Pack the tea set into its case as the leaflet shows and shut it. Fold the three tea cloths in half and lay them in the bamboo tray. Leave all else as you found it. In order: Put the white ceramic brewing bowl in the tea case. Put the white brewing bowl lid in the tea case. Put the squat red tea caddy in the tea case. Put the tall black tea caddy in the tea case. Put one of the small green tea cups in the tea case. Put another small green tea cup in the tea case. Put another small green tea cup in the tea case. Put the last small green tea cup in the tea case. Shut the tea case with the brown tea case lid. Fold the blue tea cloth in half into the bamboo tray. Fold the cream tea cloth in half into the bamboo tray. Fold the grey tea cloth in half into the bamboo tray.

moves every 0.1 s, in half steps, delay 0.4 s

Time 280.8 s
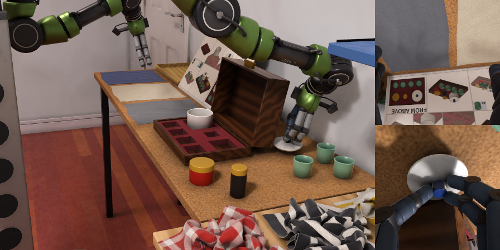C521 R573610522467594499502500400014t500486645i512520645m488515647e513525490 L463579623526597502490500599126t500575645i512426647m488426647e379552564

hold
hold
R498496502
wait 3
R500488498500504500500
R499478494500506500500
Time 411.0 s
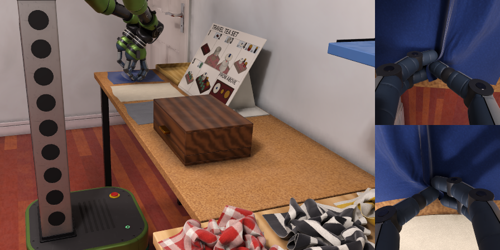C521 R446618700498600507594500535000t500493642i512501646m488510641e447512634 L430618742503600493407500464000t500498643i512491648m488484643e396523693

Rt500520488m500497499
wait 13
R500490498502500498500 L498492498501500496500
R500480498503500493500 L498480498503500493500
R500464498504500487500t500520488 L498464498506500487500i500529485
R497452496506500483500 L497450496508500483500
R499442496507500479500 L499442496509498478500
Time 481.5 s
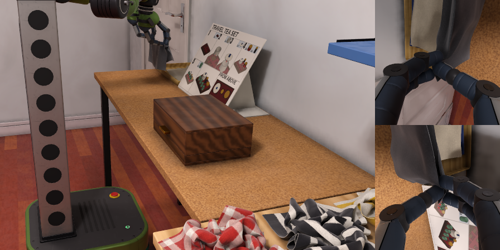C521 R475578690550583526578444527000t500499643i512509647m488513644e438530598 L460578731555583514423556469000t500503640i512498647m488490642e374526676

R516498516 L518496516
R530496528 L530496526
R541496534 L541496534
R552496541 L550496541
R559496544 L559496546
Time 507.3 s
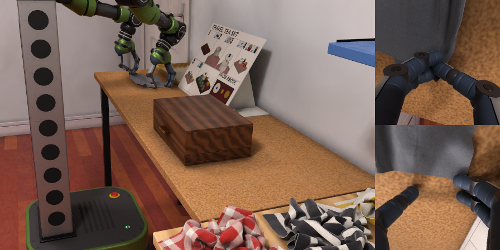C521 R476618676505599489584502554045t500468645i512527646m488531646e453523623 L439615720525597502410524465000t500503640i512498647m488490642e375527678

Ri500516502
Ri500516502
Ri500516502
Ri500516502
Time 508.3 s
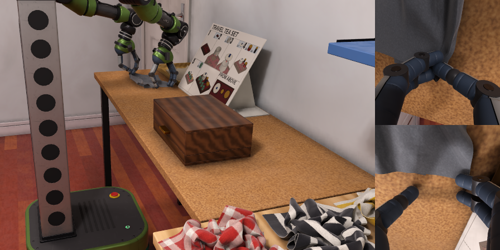C521 R477618677505599489584502554046t500468645i512530646m488531646e454522626 L439615720525597502410524465000t500503640i512498647m488490642e375527678

R487464496508506499500t500521492i500481494m500484495
R477456495512508496500t500502500i500498500m500498500
R465456497514510496500t500498503i500499502m500499502
R458464502516512498500t500500502i500499501m500499501
R450472505516512498500t500514495i500488497m500489497
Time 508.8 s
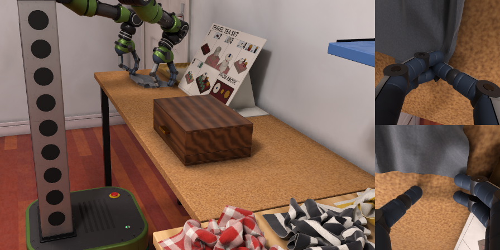C521 R478617678505599490584501553036t500474645i512527646m488526646e454523624 L439615720525597502410524465000t500503640i512498647m488490642e375527678

R447482508516512500500t500501500i500499500m500499500
R445490508514514500500t500493503i500504502m500503502
R445498508512514502500
R445500508512514502500m500503501
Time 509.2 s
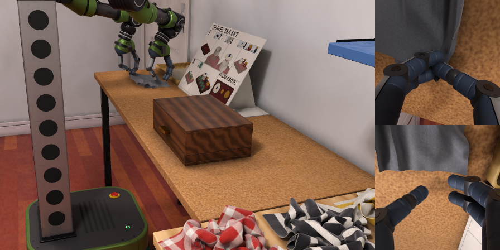C521 R474611678506600495587497550024t500480645i512521646m488521646e448527615 L439615720525597502410524465000t500503640i512498647m488490642e375527678

R449502509512512502500
R455502509510510503500
R466504505506508501500
R478502503
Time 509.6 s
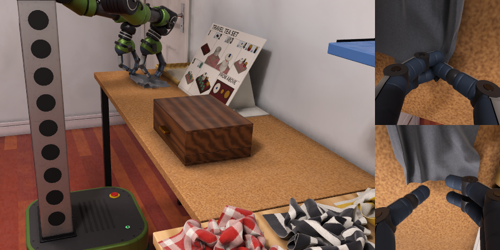C521 R465608679507600504590492542021t500480645i512519646m488519646e444529608 L439615720525597502410524465000t500503640i512498647m488490642e375527678

hold
hold
hold
hold
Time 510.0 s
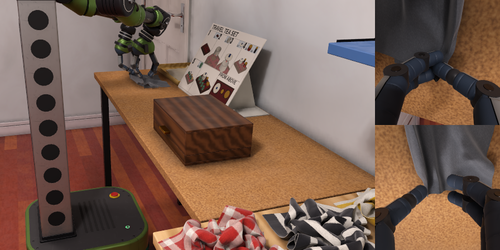C521 R458608681506599508593491537024t500479646i512520647m488520646e441530604 L439615720525597502410524465000t500503640i512498647m488490642e375527678

R495504497500500502500t500504499i500498500m500499500
R491508493501500504500t500512495i500491497m500492497
R489512494499500504500t500504499i500497499m500498500
R489514494499500504500t500510496i500491497m500492497
R491514495499500504500t500497502i500501501m500501501
R493516495499500504500t500502500i500498500m500497500
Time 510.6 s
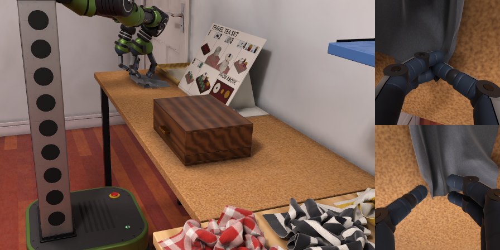C521 R456609681506599509593491535023t500479646i512520647m488520646e441530604 L439615720525597502410524465000t500503640i512498647m488490642e375527678

R495518497t500494503i500504502m500503502
R497520496m500502501
R497520496500500502500m500502501
R498518498
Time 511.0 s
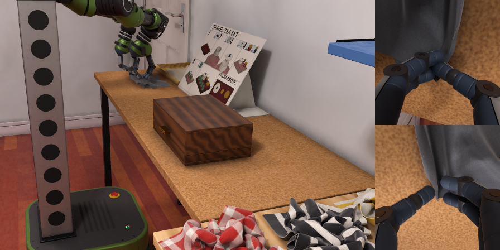C521 R455611680503600508593494535007t500489643i512512645m488513645e441530604 L439615720525597502410524465000t500503640i512498647m488490642e375527678

R498512498500500502500
hold
hold
hold
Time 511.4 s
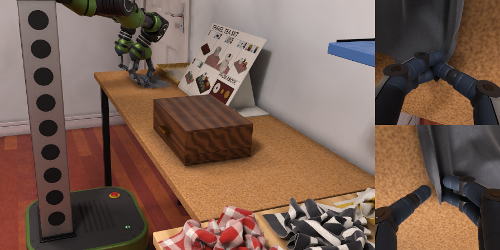C521 R454614680502600508594495535015t500484645i512515646m488516646e441529605 L439615720525597502410524465000t500503640i512498647m488490642e375527678

hold
R502500500t500505500i500496500m500496500
R502502500i500495500m500495500
R504502499t500505500i500495500m500495500
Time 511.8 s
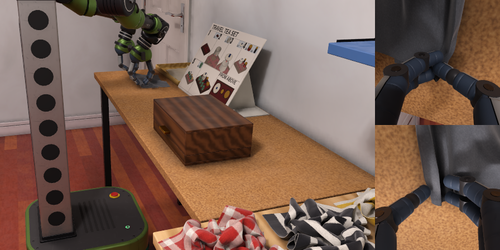C521 R454616680501600508594496535016t500483646i512516647m488516647e442529606 L439615720525597502410524465000t500503640i512498647m488490642e375527678

R502502500t500505500i500495500m500495500
R502502500t500505500i500495500m500495500
Rt500506500i500495500m500495500
Rt500506500i500495500m500495500
Rt500506500i500495500m500495500
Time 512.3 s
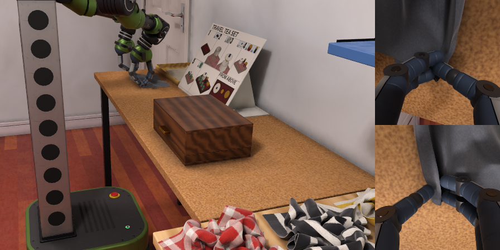C521 R455616680501600508594496535007t500488646i512511647m488511647e442529606 L439615720525597502410524465000t500503640i512498647m488490642e375527678

Rt500506499i500494499m500494499
Rt500503499i500497499m500497499
Rt500514493i500489495m500489495
Rt500524486i500481490m500481490
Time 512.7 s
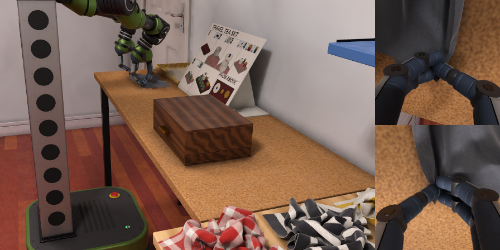C521 R455616680501600508594496535000t500493646i512507647m488507647e442529607 L439615720525597502410524465000t500503640i512498647m488490642e375527678

Rt500530480i500475486m500476486
hold
Ri500476487
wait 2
R500494498502500498500 L500494498
R500488498501500494500 L502488500500500498500
R500480500503500492500 L502482500501500496500
R500478500504500489500 L502480500
R502476500504500487500 L502478500501500496500
R502476498504500487500 L502478500501500496500
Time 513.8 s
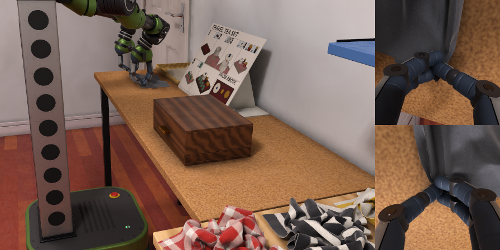C521 R455616680501600508594496535000t500495646i512505647m488505647e442529607 L439615720525597502410524465000t500503640i512498647m488490642e375527678

R502476500504500487500 L502478500503500495500
R500476500504500487500 L502480502503500495500
L502484500501500496500
R500490498
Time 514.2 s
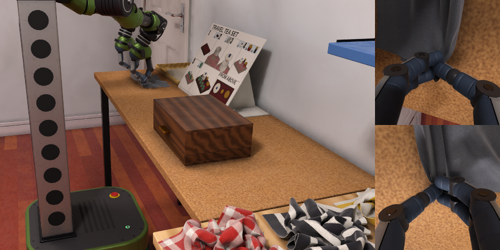C521 R455613680506599510593491535000t500495646i512505647m488505647e440530604 L439612720527596503410526465000t500503640i512498647m488490642e374526677

hold
hold
hold
hold
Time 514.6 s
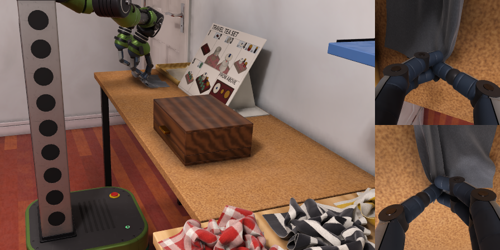C521 R456610681513598512592484535000t500495646i512505647m488505647e439530601 L440609721529596504411529465000t500503640i512498647m488490642e373526676

hold
R500498500502500500500 L500498500
R506490501501500496500 L507492503
R515482504503502493500 L517482506502500498500
R523472507504502489500 L525470508503500495500
R527464508506500485500 L532462510503500493500
R532458510506500483500 L534458511503500492500
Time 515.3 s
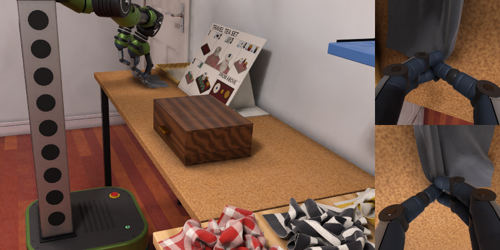C521 R456609681514598513592483535000t500495646i512505647m488505647e439530600 L440609721530595504411529465000t500503640i512498647m488490642e373526676

R532454512508500483500 L536454511503500492500
R534452511508502483500 L534452511503500490500
R532452512508502483500 L534452511504500487500
R532452513505500481500 L532452513504500487500
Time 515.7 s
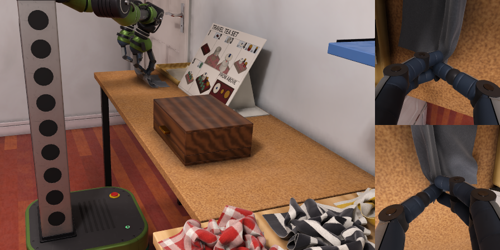C521 R460605682520597515591476534000t500495646i512505647m488505647e439530599 L444604722532595505412532465000t500503640i512498647m488490642e373526677

R530450514505500481500 L530450514506500487500
R531450516506500483500 L528450514506498487500
R531450516506502483500 L528450514506498487500
R529450516506502483500 L528450514504500485500
